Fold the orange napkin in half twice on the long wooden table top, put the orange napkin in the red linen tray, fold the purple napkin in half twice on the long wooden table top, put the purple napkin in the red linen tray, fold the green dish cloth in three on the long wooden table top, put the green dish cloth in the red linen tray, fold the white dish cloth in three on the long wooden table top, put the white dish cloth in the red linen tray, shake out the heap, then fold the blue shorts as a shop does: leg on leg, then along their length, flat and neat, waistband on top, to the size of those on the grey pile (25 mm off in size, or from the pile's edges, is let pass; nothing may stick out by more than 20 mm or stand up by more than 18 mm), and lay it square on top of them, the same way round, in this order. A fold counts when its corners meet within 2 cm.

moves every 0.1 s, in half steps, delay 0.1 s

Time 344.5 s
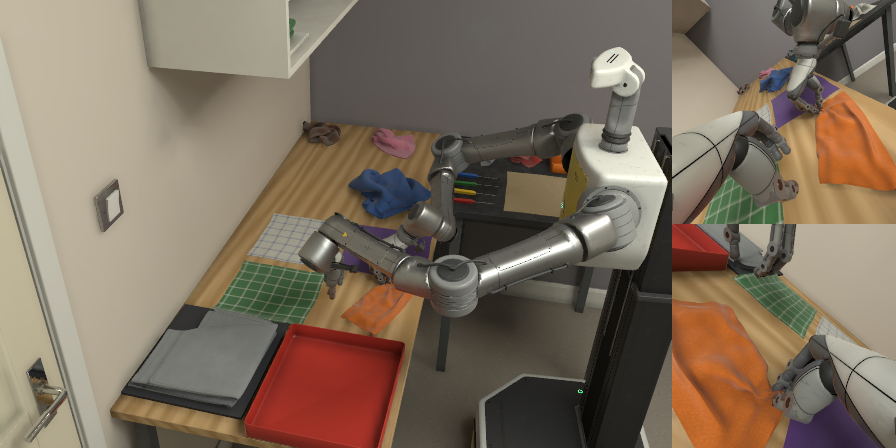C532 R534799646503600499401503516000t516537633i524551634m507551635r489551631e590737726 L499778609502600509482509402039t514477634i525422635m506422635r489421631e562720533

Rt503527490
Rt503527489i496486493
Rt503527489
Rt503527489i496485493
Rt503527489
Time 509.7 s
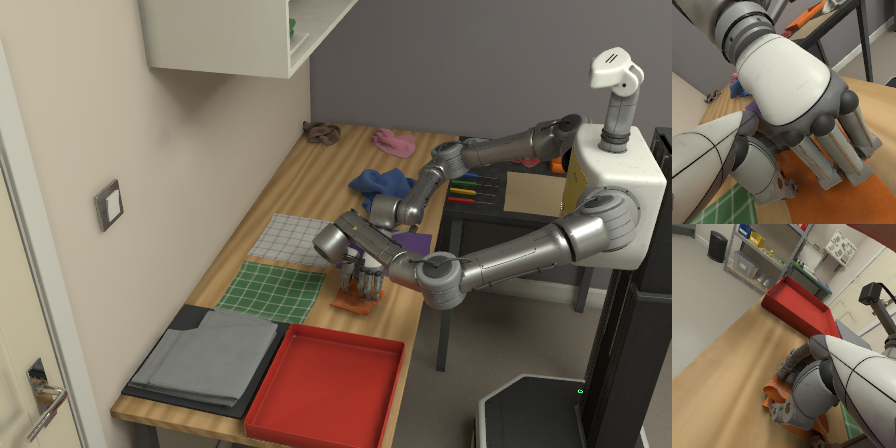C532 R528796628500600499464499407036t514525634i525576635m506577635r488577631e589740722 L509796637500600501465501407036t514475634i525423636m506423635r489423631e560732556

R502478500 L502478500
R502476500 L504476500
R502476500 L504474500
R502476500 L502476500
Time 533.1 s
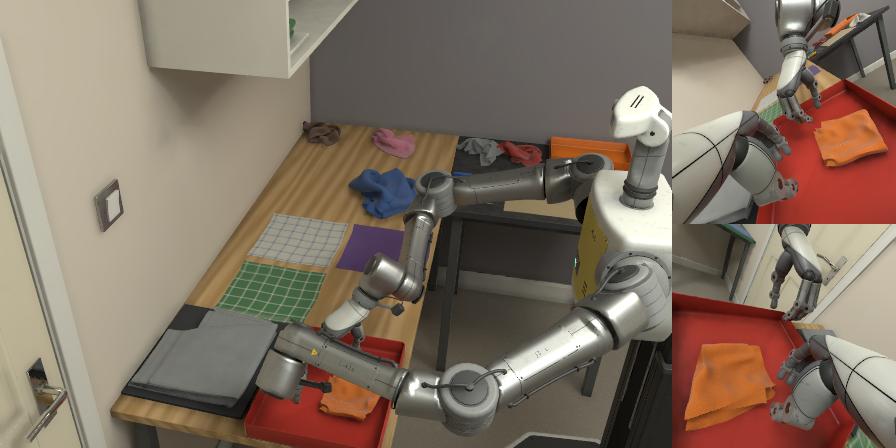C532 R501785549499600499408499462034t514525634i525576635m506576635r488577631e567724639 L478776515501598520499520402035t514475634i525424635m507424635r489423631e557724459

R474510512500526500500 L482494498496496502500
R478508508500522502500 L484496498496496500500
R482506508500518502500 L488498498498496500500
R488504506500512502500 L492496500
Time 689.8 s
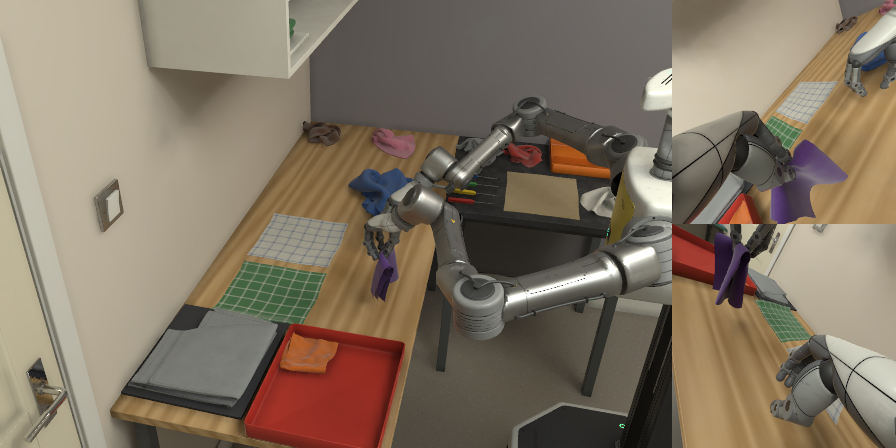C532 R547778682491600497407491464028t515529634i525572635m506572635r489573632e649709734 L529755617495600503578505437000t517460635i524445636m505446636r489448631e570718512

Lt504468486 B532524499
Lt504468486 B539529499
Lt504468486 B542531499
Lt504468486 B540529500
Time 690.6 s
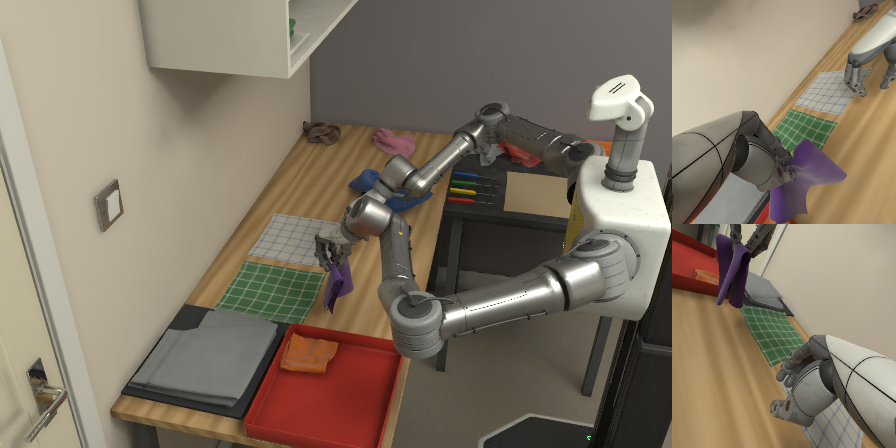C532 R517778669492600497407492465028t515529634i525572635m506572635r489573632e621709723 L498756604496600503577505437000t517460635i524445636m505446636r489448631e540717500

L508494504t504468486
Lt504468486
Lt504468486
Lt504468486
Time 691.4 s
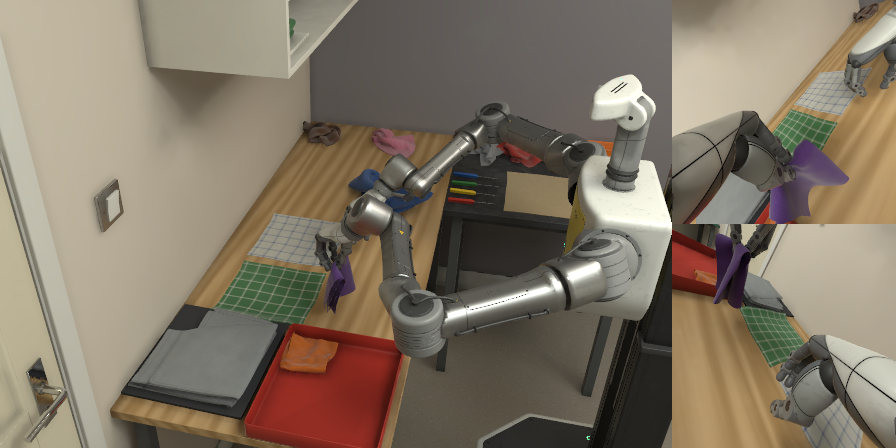C532 R518778670492600497407491465028t515529634i525572635m506572635r489573632e620709723 L499756605496600503577505437000t517460635i524445636m505446636r489448631e540717500

Lt504468486
Lt504468486
L502498496t504468486
R500496490500498500500 L500496486500504500500t504468486
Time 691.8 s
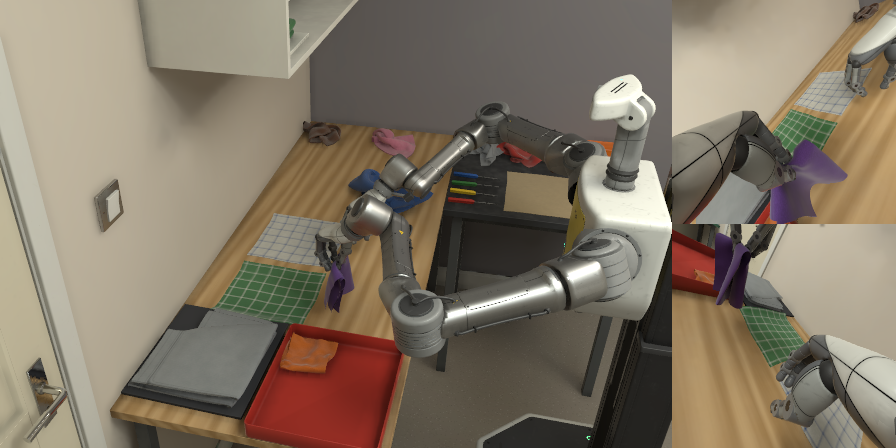C532 R517778670492600497407491465028t515529634i525572635m506572635r489573632e620709723 L499756605496600503577505437000t517460635i524445636m505446636r489448631e540717500

R498494480 L498494474500508500500t504468486
R494494468500496502500 L494494460500512500500t504468486
R490494460500494502500 L492494448500516498500t504468486
R488492454500492502500 L490494438498520498500t504468486
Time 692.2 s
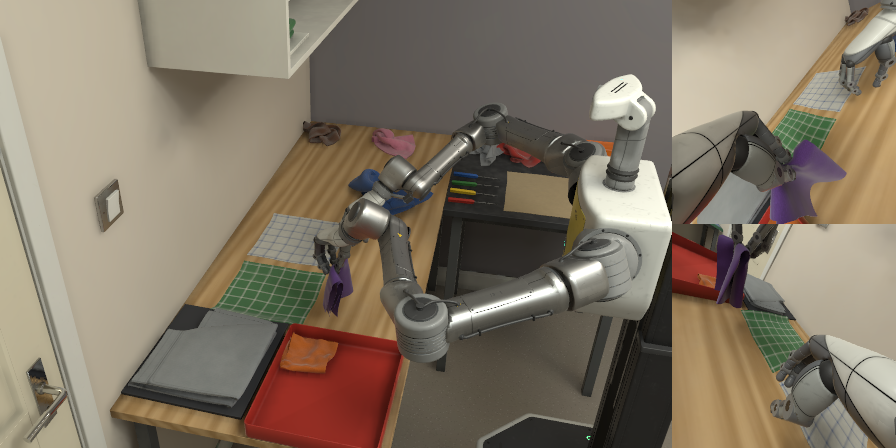C532 R516777664491600496408490462028t515529634i525572635m506572635r489573632e617710721 L497755597496600503572505430000t517460635i524445636m505446636r489448631e542716493

R488492448500492502500 L488492434498522498500t504468486
R486492448500492502500 L486492432498522498500t504468486
R486492448498490500500 L486492432498522498500t504468486
R486494448498490500500 L486494434498522498500t504468486
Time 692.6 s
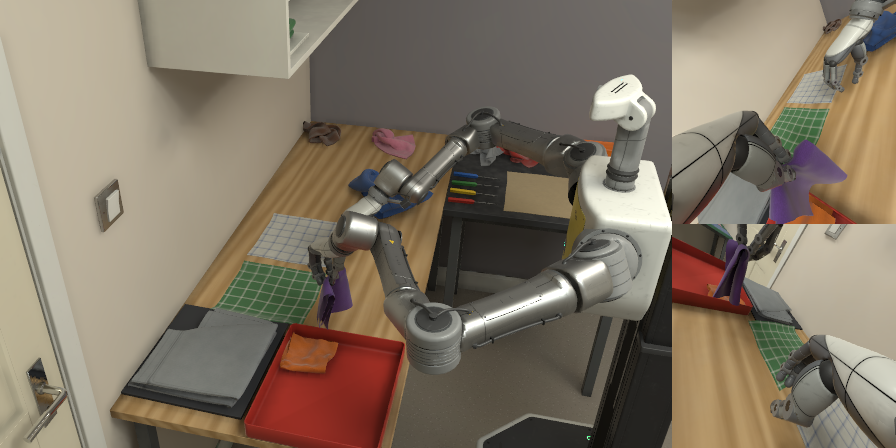C532 R512776653491599495411490456028t515529634i525572635m506572635r489573632e611711717 L494754584498600502559503420000t517460635i524445636m505446636r489448631e546711481

R488494448500492502500 L486496434498522498500t504468486
R486494450500492502500 L488496436498524498500t504468486
R486494450498492502500e466500474 L488496436498522498500t504468486
R486494450498492502500 L486496438498522498500t504468486
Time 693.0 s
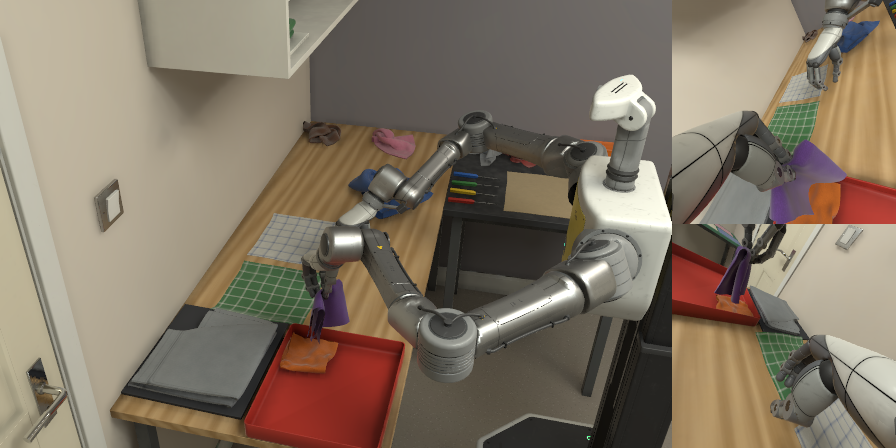C532 R509775642490599494414489451028t515529634i525572635m506572635r489573632e604712712 L491753570499600501545501411000t517460635i524445636m505446636r489448631e551707473

R486494450500492502500 L486496440498522498500t504468486
R486496450500492502500 L486496440498522498500t504468486
R486496450498492502500 L486498440498524498500t504468486
R486496450498492502500 L484498438496524500500t504468486e504492494
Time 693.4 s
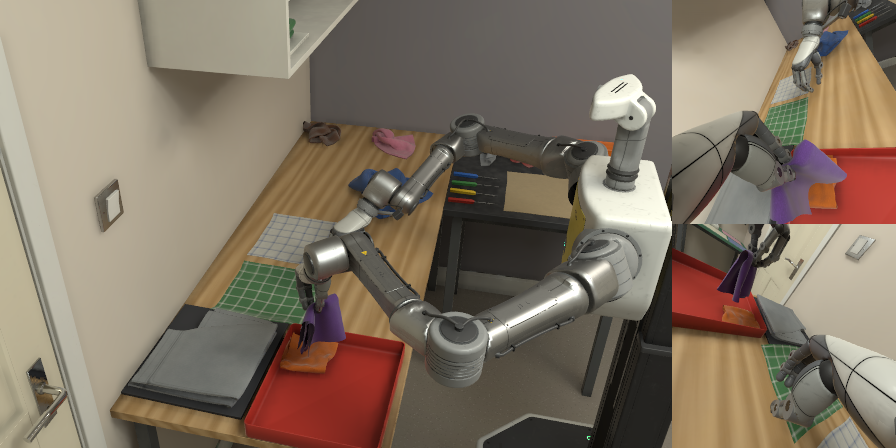C532 R505775632490599493417488446028t515529634i525572635m506572635r489573632e597713707 L487753557500600500529500404000t517460635i524445636m505446636r489448631e553706469

R486496450498490502500 L482500438496522500500t504468486
R486498450500492502500 L482500440496522500500t504468486
R484498452500492502500 L482500440496522498500t504468486
R484498452498492502500 L482500442496522498500t504468486
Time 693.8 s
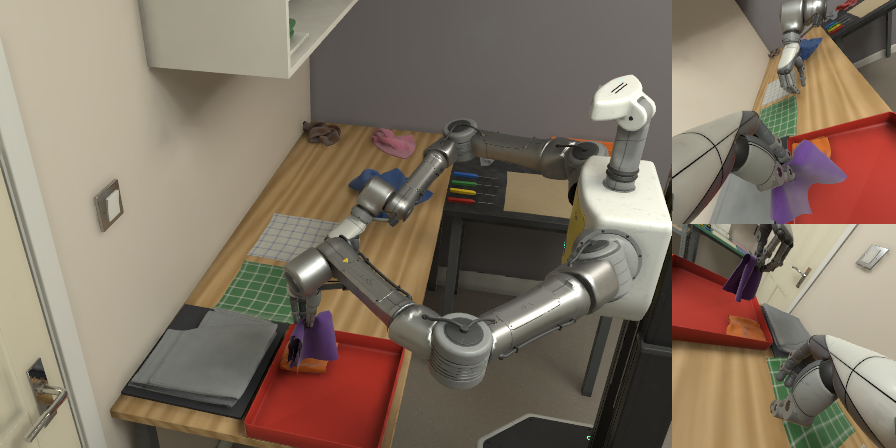C532 R501775621489599492421487440028t515529634i525572635m506572635r489573632e591714700 L483754543500600498513498401000t517460635i524445636m505446636r489448631e554705468

R484498452498492502500 L482502444496522500500t504468486
R486498452498492502500e470498462 L482502446496524500500t504468486
R486498450498492502500 L484502446494524500500t504468486
R484496452498492502500 L486502450496522500500t504468486
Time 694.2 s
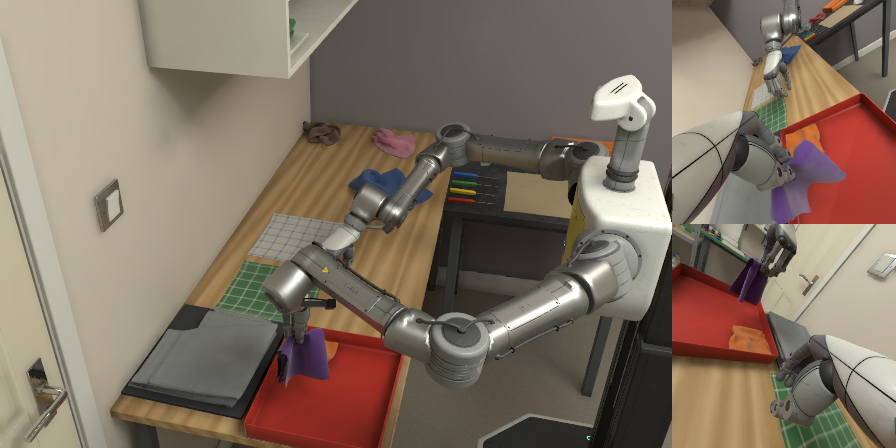C532 R497775610489599490425485436028t515529634i525572635m506572635r489573632e585714692 L478755531499600496496496400000t517460635i524445636m505446636r489448631e552706470

R484498452498492502500 L488504454496522500500t504468486
R484496452498492502500 L492508460492520500500t504468486
R482498454500492504500 L494514464490518500500t504468486
R484498456500494504500 L496528470488514502500t504468486e484500524
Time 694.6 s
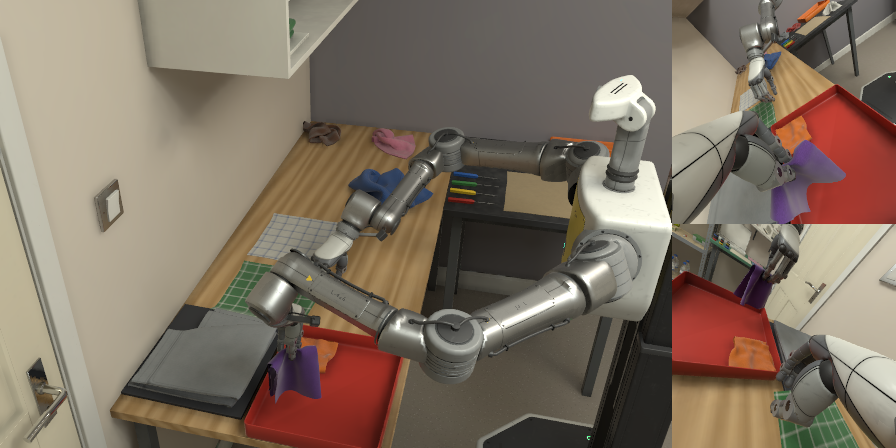C532 R493775600489599489429484431028t515529634i525572635m506572635r489573632e579714684 L476757521499600492481492402000t517460635i524445636m505446636r489448631e550707473

R488498462498494502500 L498540476486510504500t504468486e488506518
R490496470 L500538484486508504500t504468486
R494496480500496502500 L502530490490506502500t504468486
R498498490 L502514496t504468486
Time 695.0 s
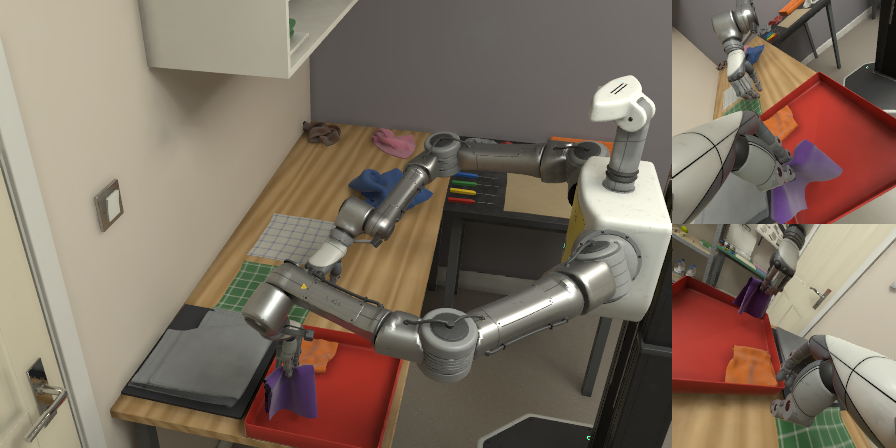C532 R490774593488599488432483429028t515529634i525572635m506572635r489573632e576714678 L475765517496599484475484405000t517460635i524445636m505446636r489448631e549708475

Lt504468486
L504496502t504468486
Lt504468486
Lt504468486
Lt504468486
R504498502 Lt504468486
R506498504 L504496504t504468486
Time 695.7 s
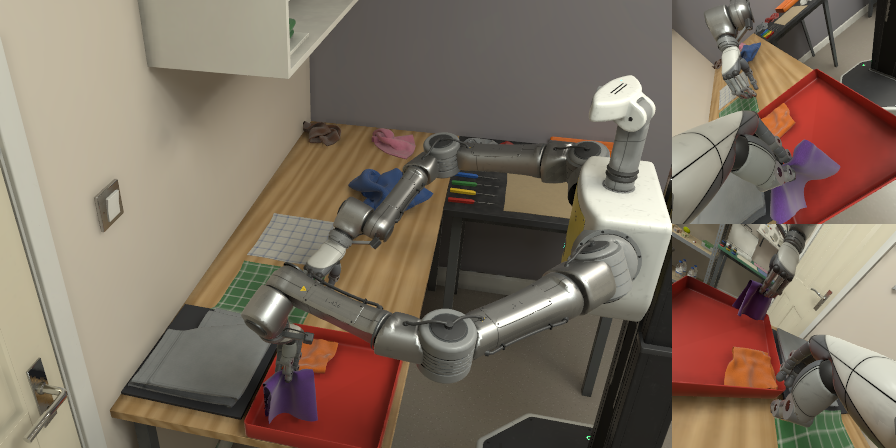C532 R490775592488599488432483429028t515529634i525572635m506572635r489573632e576714677 L475766517496599484475483405000t517460635i524445636m505446636r489448631e549708475

Lt504468486
Lt504468486
Lt504468486
Lt504468486
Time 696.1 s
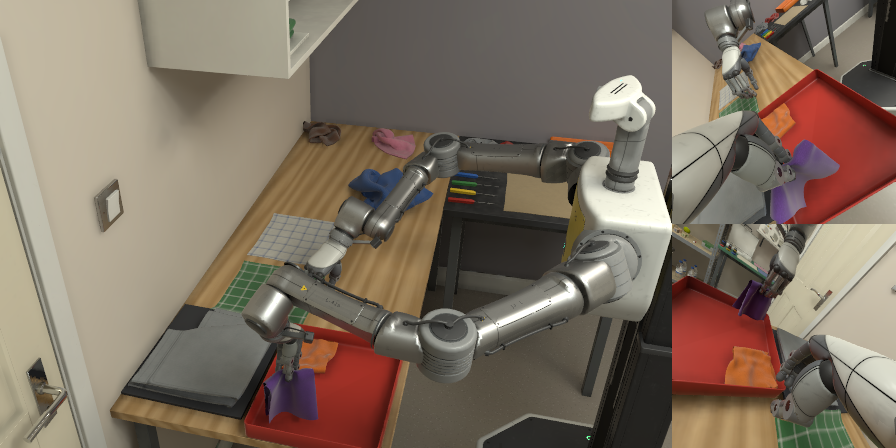C532 R490775593488599488432483429028t515529634i525572635m506572635r489573632e576714678 L475766517496599484475483405000t517460635i524445636m505446636r489448631e549708475

Lt504468486
Lt504468486
Lt504468486
Lt504468486
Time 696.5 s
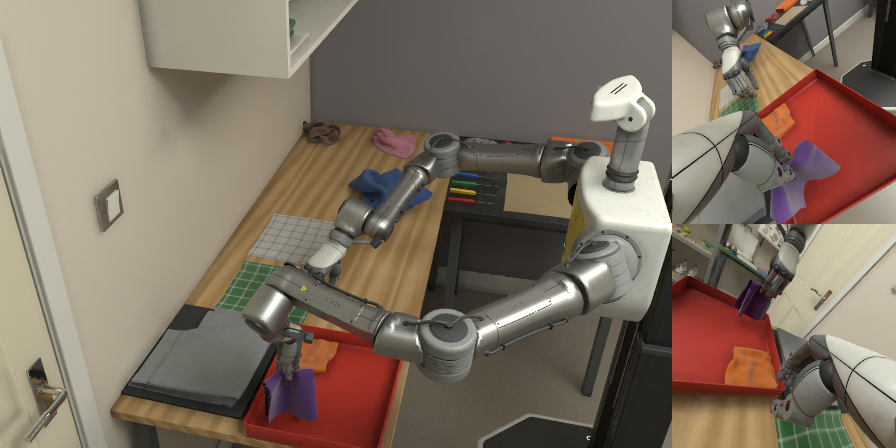C532 R490775593488599488432483429028t515529634i525572635m506572635r489573632e576714678 L475766517496599484475483405000t517460635i524445636m505446636r489448631e549708475

Lt504468486
Lt504468486
Lt504468486
Lt504468486
Lt504468486
Lt504468486
Lt504468486
L504498500498500500500t504468486
L504500496496500502500t504468486
L502504494492500502500t504468486
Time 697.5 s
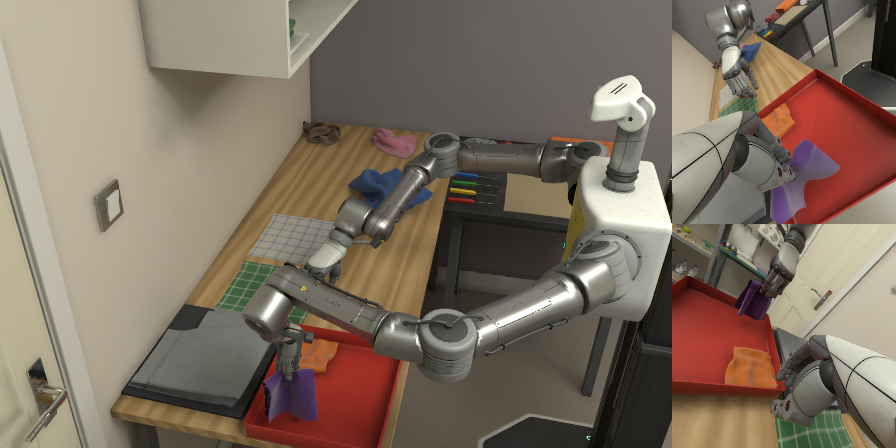C532 R490775593488599488432483429028t515529634i525572635m506572635r489573632e576714678 L475766517496598483475482405000t517460635i524445636m505446636r489448631e550708475

L500510492490500502500t504468486
L500514496488500504500t504468486
L502516498486500504500t504468486
L506516504486500504500t504468486
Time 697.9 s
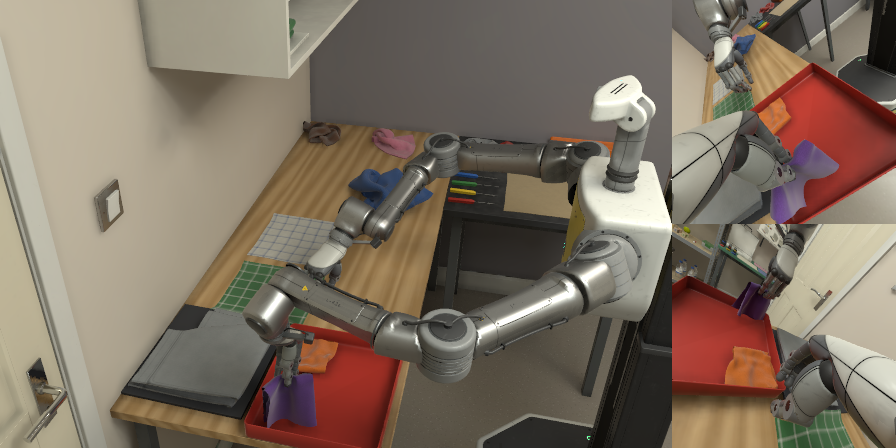C532 R490775593488599488432483429028t515529634i525572635m506572635r489573632e576714678 L474769515494597475475475407000t517460635i524445636m505446636r489448631e549709475

L506518510488500504500t504468486
L508520516490500504500t504468486
L508516520492500502500t504468486
L510510524494500502500t504468486
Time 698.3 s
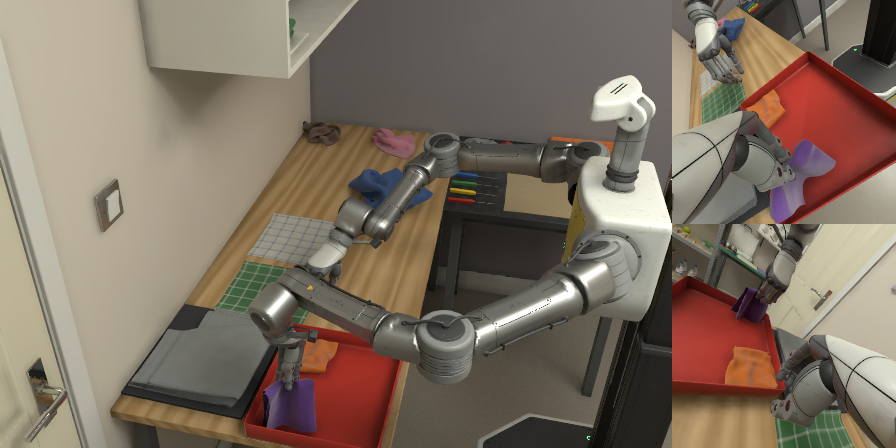C532 R490775593488599488432483429028t515529634i525572635m506572635r489573632e576714678 L475773517492594467476466409000t517460635i524445636m505446636r489448631e549710476

L510506526t504468486
L510506526498500502500t504468486
L510506526496500502500t504468486
L510506526t504468486
